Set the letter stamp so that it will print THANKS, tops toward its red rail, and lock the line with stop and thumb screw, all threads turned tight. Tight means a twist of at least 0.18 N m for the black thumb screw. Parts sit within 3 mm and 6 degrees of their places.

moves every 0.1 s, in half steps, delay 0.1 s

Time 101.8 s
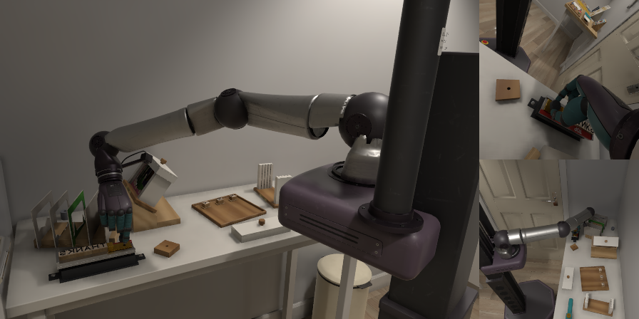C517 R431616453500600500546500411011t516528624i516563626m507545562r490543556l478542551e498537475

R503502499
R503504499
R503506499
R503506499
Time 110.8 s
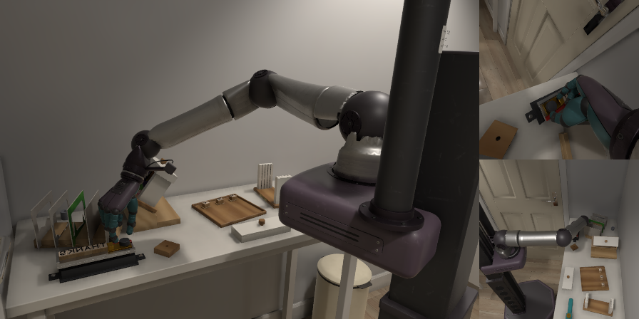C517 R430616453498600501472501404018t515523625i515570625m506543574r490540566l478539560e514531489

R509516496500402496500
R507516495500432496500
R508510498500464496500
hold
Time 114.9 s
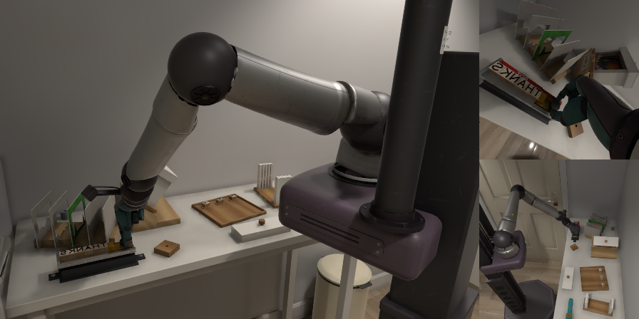C517 R431619454499600499462501592011t515528625i516562625m506545562r489543556l478542551e490521371

R498498495501608498500
R500498496501618498500t505516495
R502500496501626498500
R502500496502628496500
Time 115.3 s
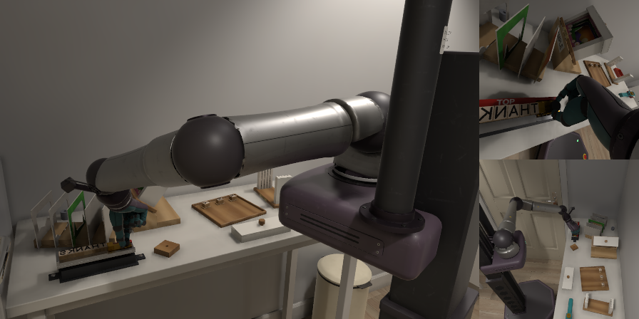C517 R431619454498600499539501592010t513528624i516563625m506545562r489543556l478542551e488539373

R502500496499628497500e446524626
R504498497499626497500
R504498497496626498500
R505500496496624498500
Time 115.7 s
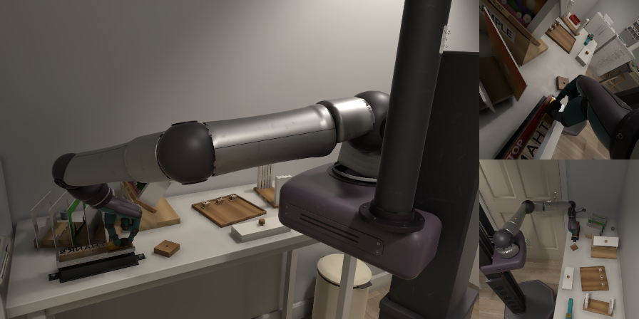C517 R431619453498600501593501536010t513529624i515563625m506545562r489543556l478542551e479541396

R505498496496610498500t506515496
R505498496496590498500
R505498496497558498500e497508560
hold
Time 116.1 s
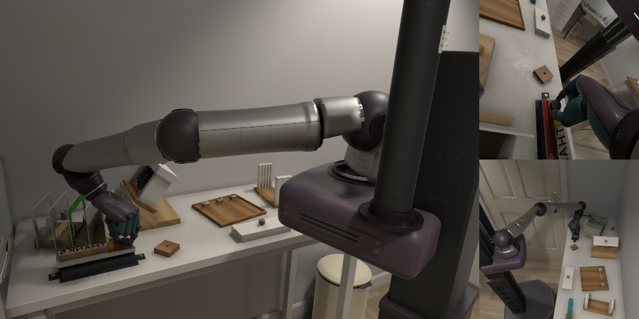C517 R431619453499600501597501477010t514528624i515563625m506545562r489543556l478542551e476541415

hold
R502498496
hold
hold
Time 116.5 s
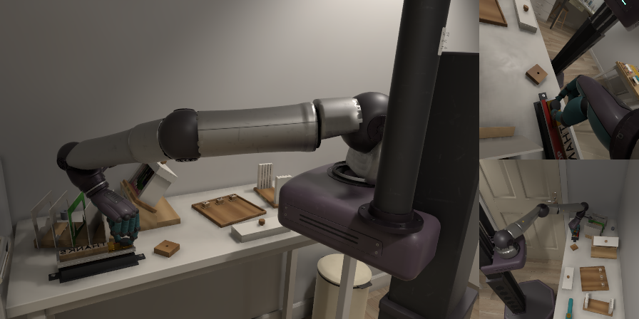C517 R431619453500600501596500473010t514528624i515563625m506545562r489543556l478542551e476541416

Rt504513497i501489497
Rt502505499i501495499
Rt500499500i500501500
Rt500497500i500503500
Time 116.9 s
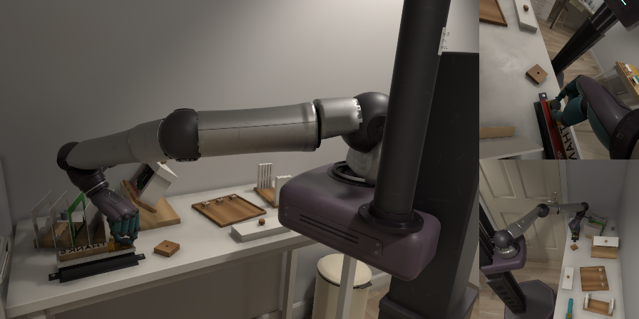C517 R431619453500600500596500473011t514528624i515564625m506545562r489543556l478542551e476541416

Rt500495500i500504500
Ri500503500
Ri500502500m500500501
Rt501499500i500502500m500499505r500500503l500499501
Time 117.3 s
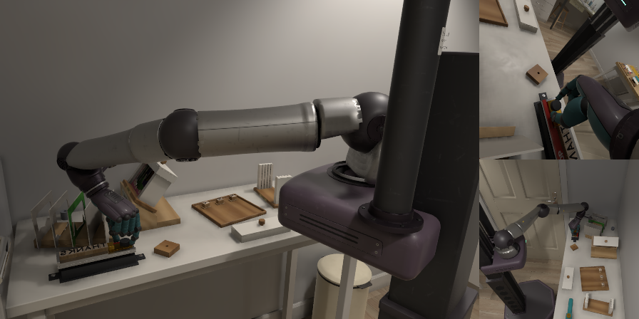C517 R431619453500600500597500474018t514523624i515568625m506545563r489543556l478542551e476542416

Rt501500500m500498507r500499504l501498505
R503494499m500499507r501498507l500498504
R503490499500498500500m500500506l501499506
R504484500500480500500m500501504r500500503
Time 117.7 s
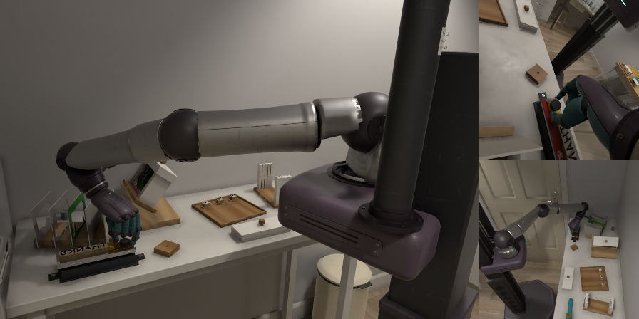C517 R431619453500600500597500474018t515523624i515570625m506543570r490541562l478540555e476541416

R504482500500456500500m500500502r500500502l501500504
R503486499501422503500m500500502r500500502
R503492499502396501500
R503496499502380501500r500499501e528506362
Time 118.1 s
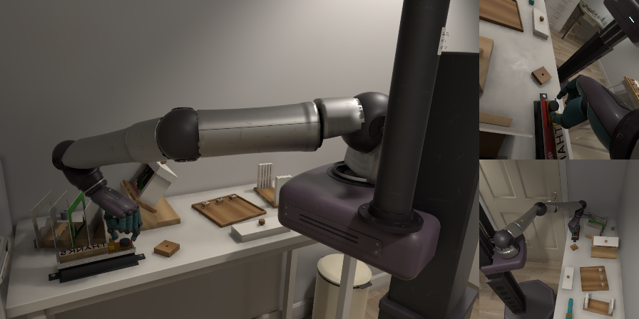C517 R431617453499600500600501507018t515523624i515570625m506543574r490541565l479539559e477539403

R502496501501374498500
R504496502503372499500
R504498502503372499500e555492372
R504498502503372499500
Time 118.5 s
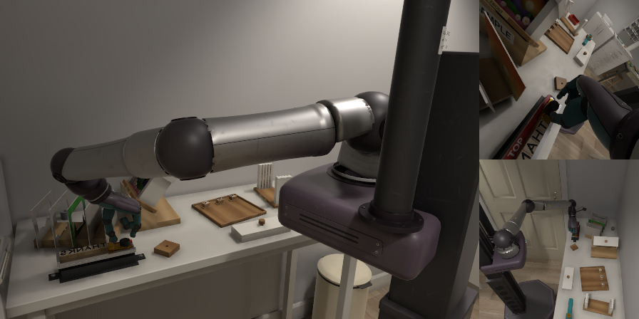C517 R430617453499600499565502576019t515523624i515570625m506543574r490540566l479539560e485539378

R502498501503372499500
R502496501504380502500
R503498499504390502500e515414481
R503498499504402502500
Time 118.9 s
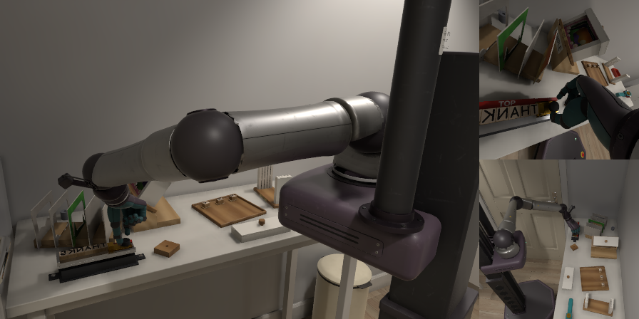C517 R430616453500600499493501600019t515523624i515570625m506543574r490540566l479539560e491527367

R504500502502418501500
R505500503502434501500
R504500500502442501500
R503498499502444501500
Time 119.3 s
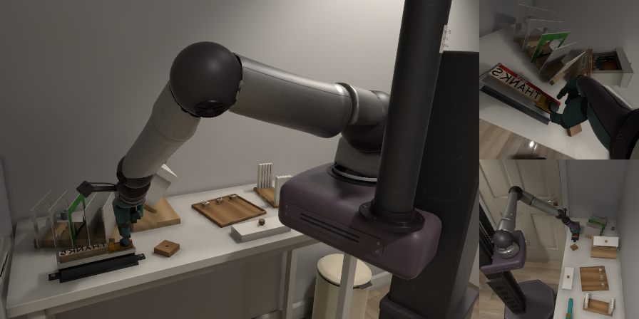C517 R431617454500600500446501584019t515523624i515570625m506543574r490540566l479539560e488502385

R503496499500440500500
R498492499499438502500e521418731
R497492496499434502500
R497492496499434502500
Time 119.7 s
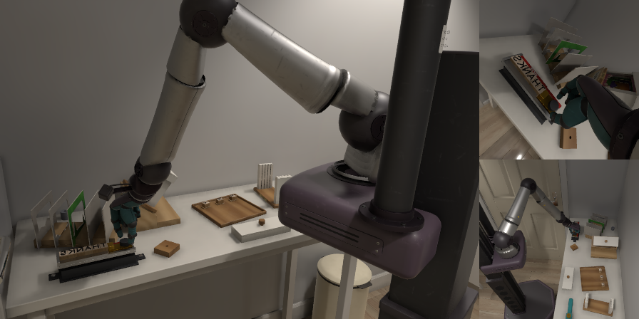C517 R431617454501600500419500558019t515523624i515570625m506543574r490540566l479539560e490486424

R500498496499424502500
R502500496497412501500
R504502497497400501500
R504500500497394501500
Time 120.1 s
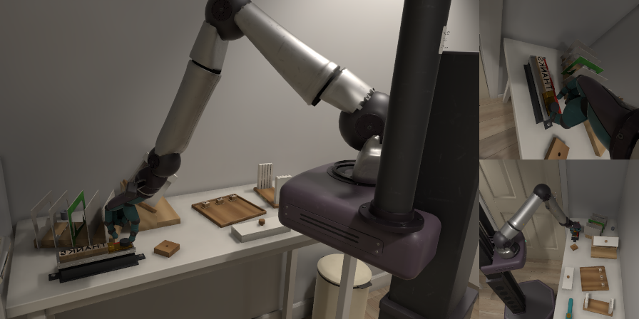C517 R430617452500600501400500503019t515523624i515570625m506543574r490540566l479539560e500488458

R504500500497390501500
R504498505500384500500e608662669
R504498509500378500500
R506500506498374499500
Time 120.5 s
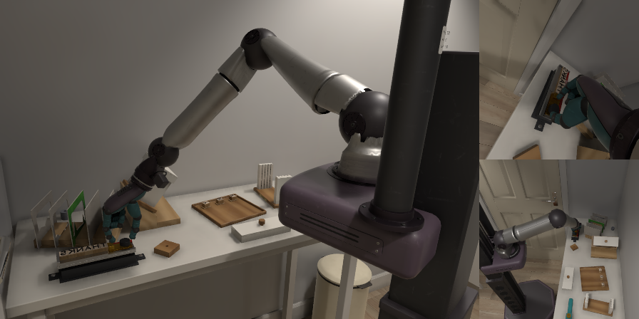C517 R430616452500600502423501436019t515523624i515570625m506543574r490540566l479539560e518512489

R508504502496374498500
R508510498496372498500
R509514496499374497500
R510518494499392497500
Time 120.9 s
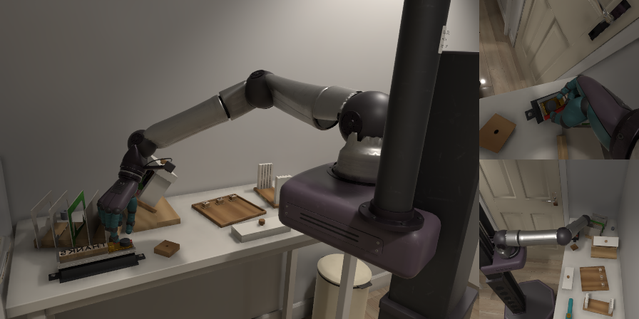C517 R430617453498600501492501400019t515523624i515570625m506543574r490540566l479539560e511531487

R508518493499414497500
R509514496500448496500
hold
hold
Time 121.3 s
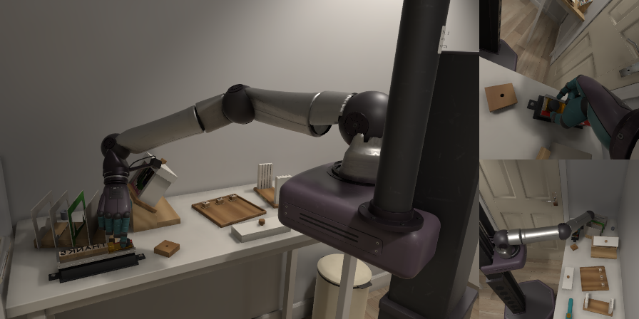C517 R430619453499600500530501405019t515523624i515570625m506543574r490540566l479539560e501536479

hold
hold
hold
hold
R503498499t501505500i500495500
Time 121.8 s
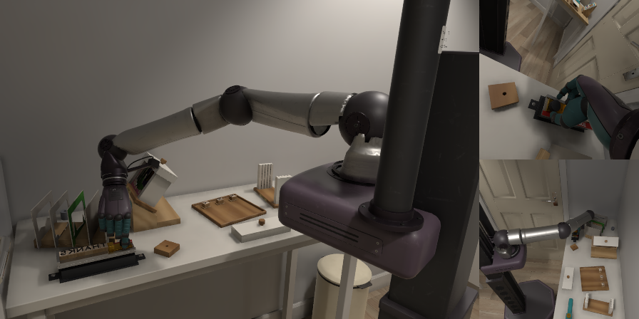C517 R431619453500600501531501405019t515523624i515570625m506543574r490540566l479539560e501536478

hold
Ri500495500
Rt500499500i500495500
Ri500495500
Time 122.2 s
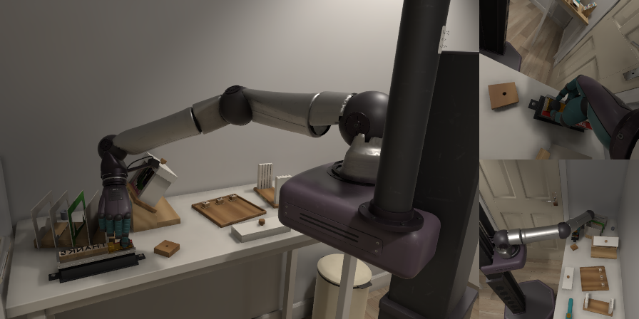C517 R431619453500600501531501405013t515526624i515565626m506543574r490540566l479539560e501536478

Rt500501500i500498500
Rt501507499i501494498m500500499l500500499
Rt501512497i502489496m500500497r500500497l500500497
Rt501515496i502486495
Rm500500497r500500497l501500497
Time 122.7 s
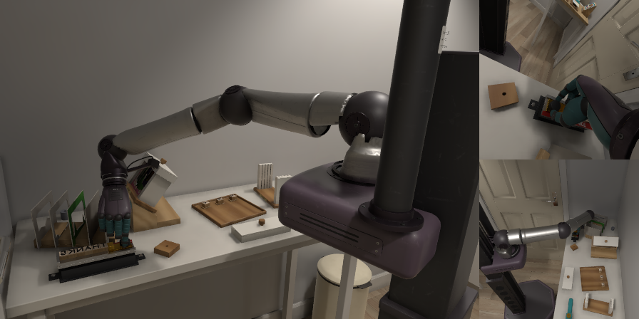C517 R431619453500600501531501405011t515527624i516562625m506543572r490540564l479539558e501536478

R503498499500512500500m500500497r500500497l501501498
R502498501499536502500i502486496m500500497r500500497l501501498
R502498501499568502500m500500497r500500497l500500498
R502498501499598502500
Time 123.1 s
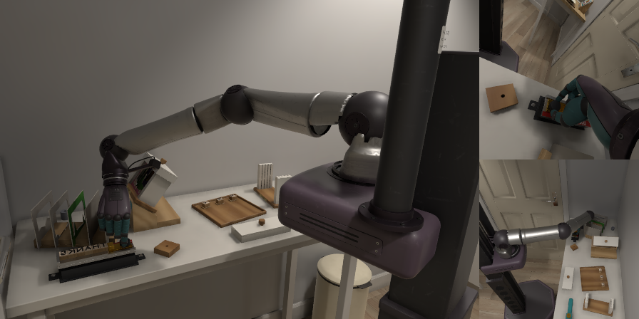C517 R431619453500600500517501402010t515527624i515562625m506543569r490540561l479540555e506534483

R502498501500616500500m500500497r500501497l500500498
R502498501499624502500
R502498501499628502500m500500497l500501498
R503500499499628502500
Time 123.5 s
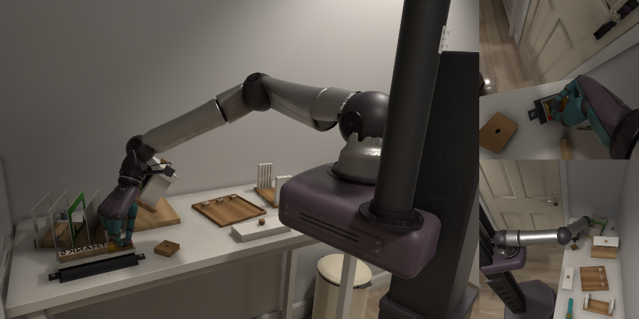C517 R430619453500600501440501420010t514527624i515562625m507544565r491541557l479540552e518522491

R504500497499624502500t502514496m500501498r499501499
R504500497499616502500
R503500499499610502500
R502500501500604500500t506514497m500501499r500502499l500501499
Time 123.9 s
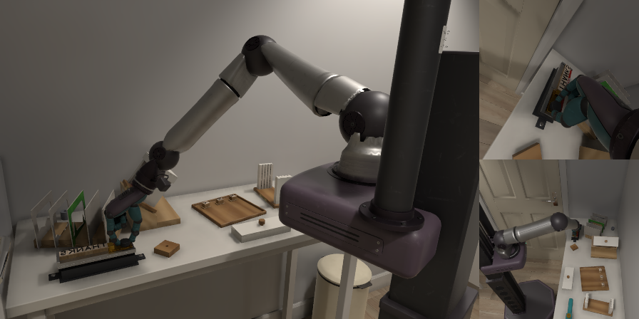C517 R430620453501600499403500475011t512527624i515562625m507544563r490541557l479541552e506496472

R503500504502602501500
R503498504504596500500
R504498502504586500500
R502500501503578499500
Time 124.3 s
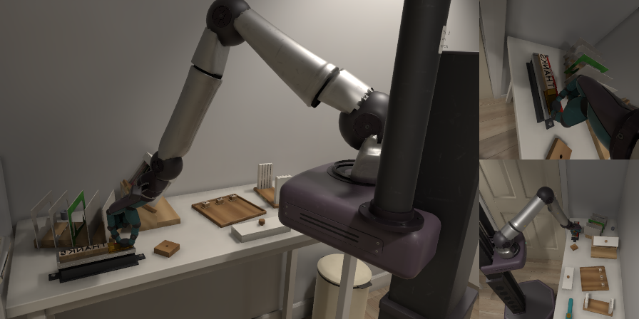C517 R431620453500600499407500537011t515527624i515562625m507545563r490543556l478542551e491487435

R504502500503572499500
R503502499501566498500
R502500496501560498500t500515496
R497500496500556500500
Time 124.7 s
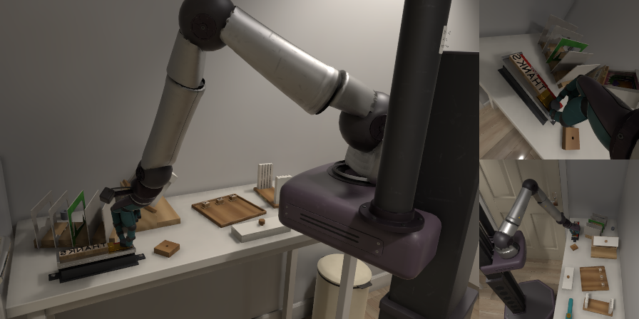C517 R431620454500600499436501577011t518527624i515561625m507545562r490543556l478542551e486497396

R497498494502554501500
R496498495502560501500
R498498495503576499500
R500498496501590498500
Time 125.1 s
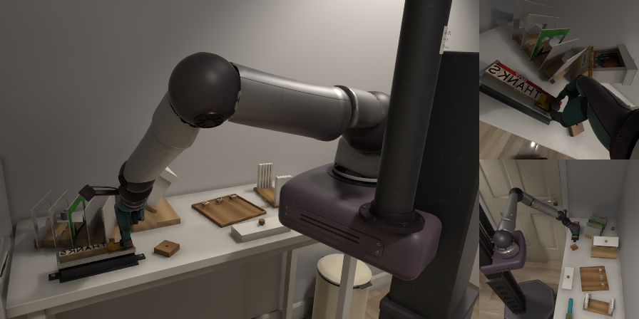C517 R431619454499600499465501593012t515527624i515561625m507545562r490543556l478542551e491526368

R501498494501606498500
R502500496501616498500
R504500497501624498500e456552581
R505500496499626497500
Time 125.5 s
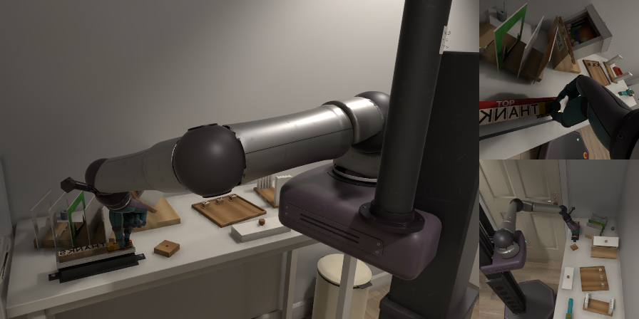C517 R431619454498600500531501595011t513527624i515562625m507545562r490543556l478542551e488542373

R505500496499628497500
R505500496497628496500e446506646
R503498495496628498500
R503498495496624498500
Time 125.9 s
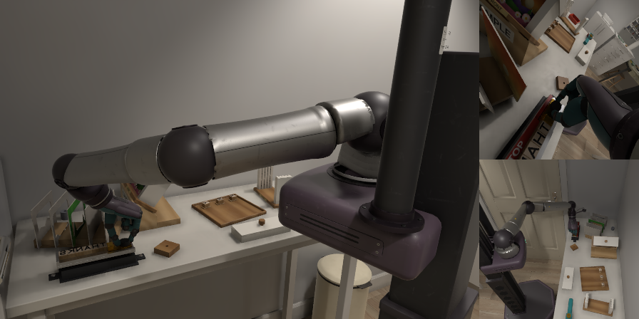C517 R431620454498600501590501543011t512527624i515562625m507545562r490543556l478542551e479543397

R502498496496608498500t506515497i502487496
R502498496496586498500
R504498497496554498500
R504498497
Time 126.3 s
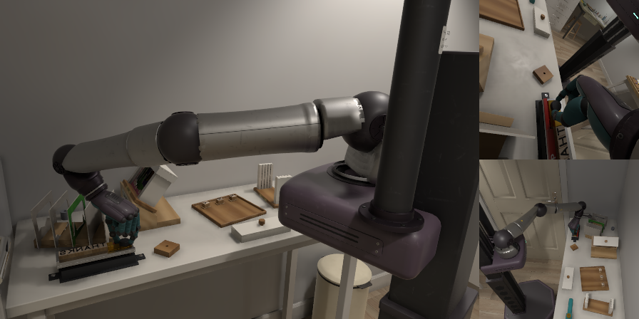C517 R431619453499600501598501480011t513528624i515563626m507545562r490543556l478542551e476542415

hold
hold
hold
Rt503508498i501492498
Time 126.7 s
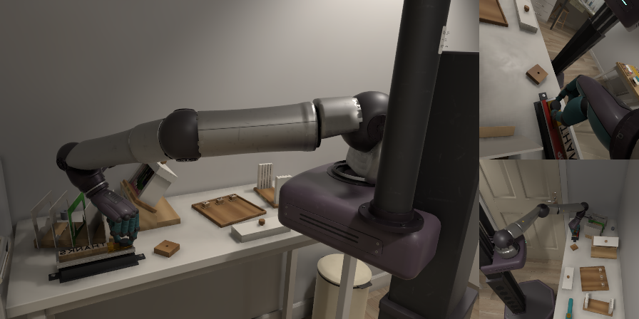C517 R431619453500600500597500474011t514528624i515563626m507545562r490543556l478542551e476542416

Rt500501500i500499500
Rt500498500i500502500
Rt500496500i500504500
Rt501494500i500507500m500500502r500499502l500499501
Rt501496500i500506499m500499505r500498504l500498504
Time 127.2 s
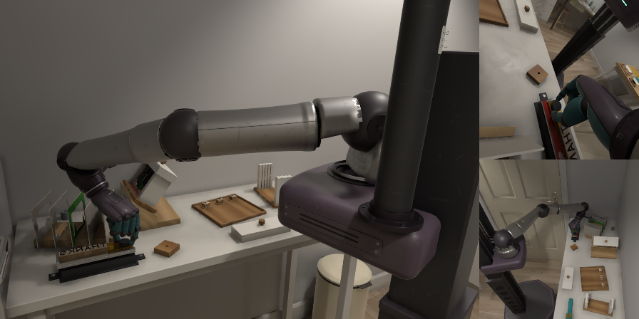C517 R431619454500600500597500474018t513524625i515568626m507545563r490543556l478542551e476542416

Rt501499500i500503500m500499506r500497505l501497504
Rt501501500m500500506r500499506l501499505
R504496497i500499500m500500506
R503492499m500500502r500500504l500500503
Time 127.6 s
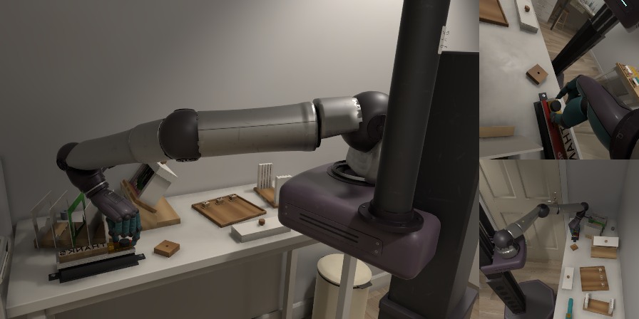C517 R431619453500600500597500475019t514523625i515571626m507544572r490541563l479540557e476542416

R503486499501488503500m499500502e499500481
R504482500501464503500m499500502l500500502
R503484499502434501500r500500501
R503488499500402500500
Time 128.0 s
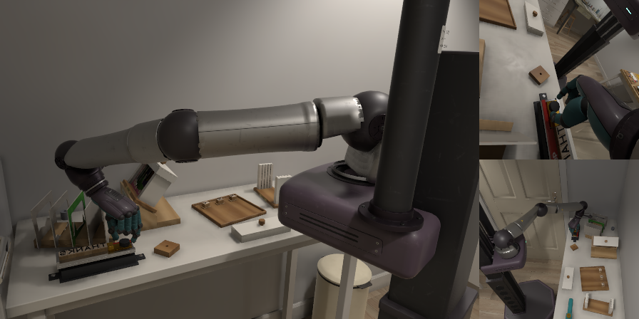C517 R431617453499600500600501494019t514523625i515570626m506544573r490540565l478539559e477541409

R502494501501382498500m500500501e524510374
R502496501501372498500
R502496501503368499500
R502496501502366501500e558500363
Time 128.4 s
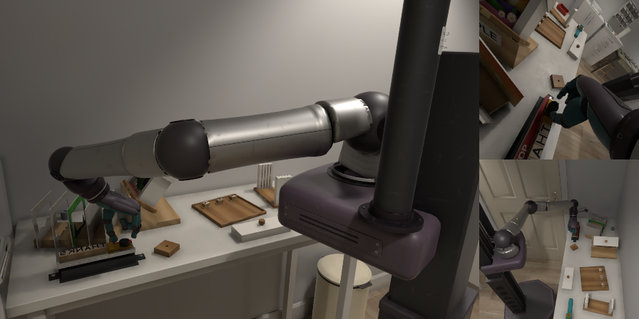C517 R431617453499600499576501565019t514523625i515570626m506544574r490540566l478539559e482541385

R503500499502366501500
R502504501504368500500
R502510501504378500500
R504514502504398502500e518440471
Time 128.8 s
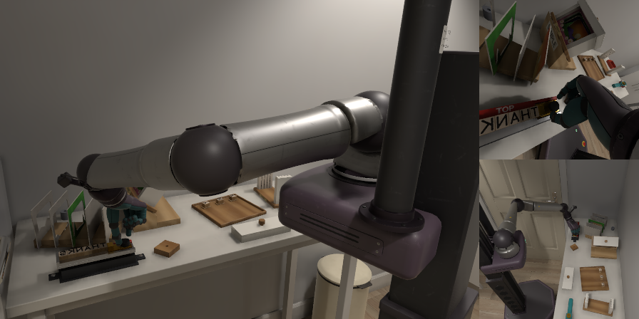C517 R430618453500600499495501600019t514523625i515570626m506544574r490540566l478539559e492536367

R504512500504426502500
R504506500504460502500
hold
hold
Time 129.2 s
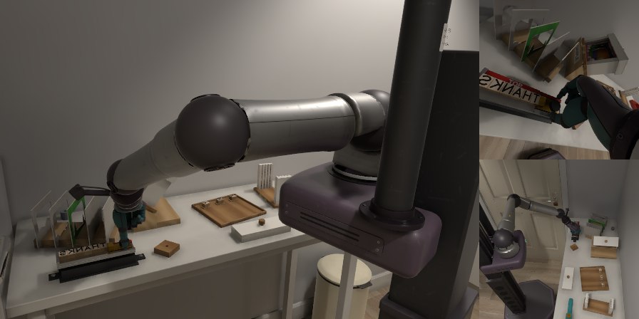C517 R431619454500600501470499595019t514523625i515570626m506544574r490540566l478539559e492528366

hold
Rt501505500i500495500
Rt501506500
Ri500494500
Rt500500499i500494500
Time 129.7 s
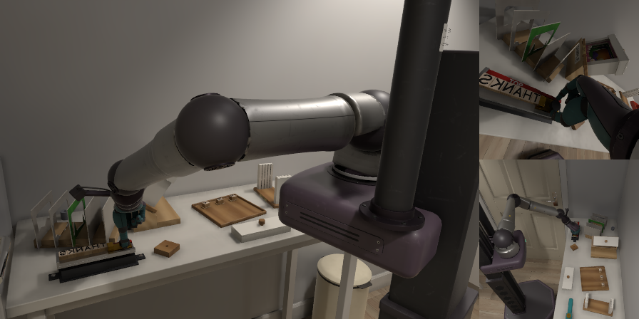C517 R431619453500600501470499596013t515527625i515566626m506544574r490540566l478539559e492528366

Rt500499500i500494500
Rt500504499i500497499
Rt501511498i501493497m500500499r500500499l501500499
Rt501516496i502489496m500500497r500500497l501500497
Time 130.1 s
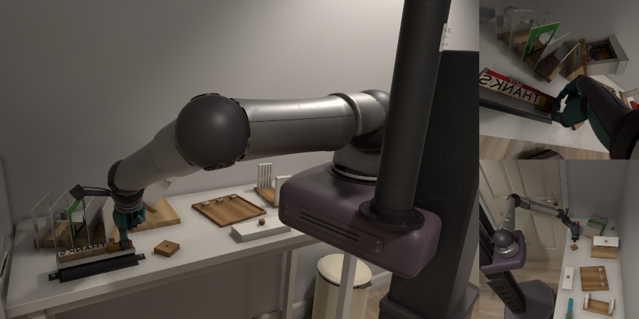C517 R431619454500600501471499596012t515527624i515563625m506544574r490540566l479539559e492528366

R502498501500502500500t501516496i502487496
R502498501500522500500m500500497r500500497l501500497
R502498501499550502500m500500497r500500497l500500498
R503498499499584502500t502515496m500500497l500500498
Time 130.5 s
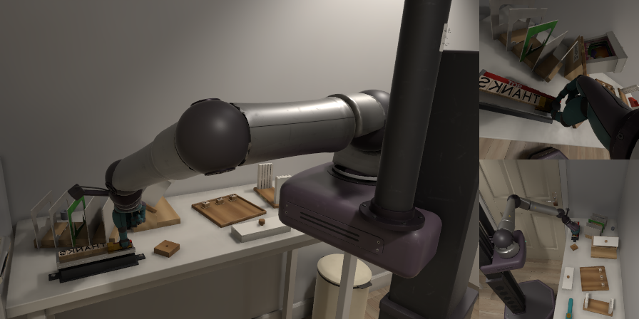C517 R431620453499600500490500599010t514528624i515563625m506544570r490540561l479540555e493533366

R503498499498610499500t503515496m500500497r500500497l500500498e476570544
R504500500498624499500
R504500500500630500500m500500497r500501497l500501498
R504498500500632500500e441516627
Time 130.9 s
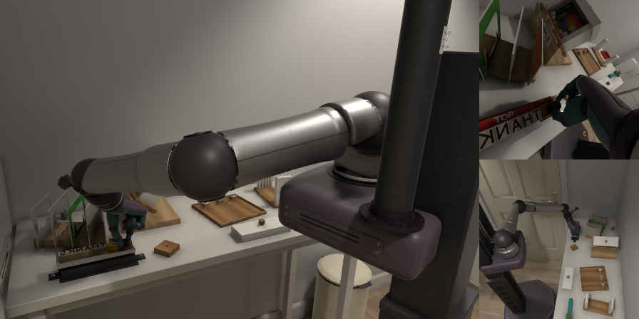C517 R431620453499600500562501578010t514528624i515563625m506544566r490541558l479540553e486543376

R504498500498632499500m500500497l500501498
R504498500498630499500t504515496m500500497r499501498
R504498500497628501500
R503498499497612501500
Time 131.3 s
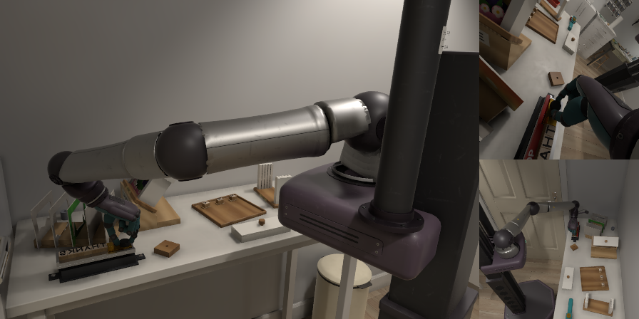C517 R431620453499600502600501509010t514528624i515563625m506544563r490542556l478541551e478543402

R503498499496590500500m500501499r500502499l500501500
R503498499496556500500e497504563
R502498501497528501500
hold
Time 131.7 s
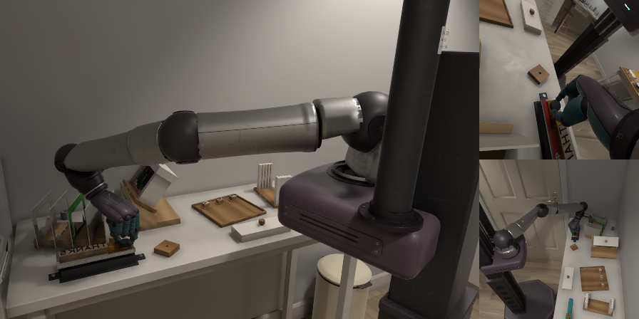C517 R431620453500600501597500476011t515528624i515563625m506545562r490543556l478542551e476543415

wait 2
Rt501508498i501492498
Rt500501500i500499500
Rt500498500i500502500
Rt500496500i500504500
Rt500495500i500506500m500500502r500499502l500499501
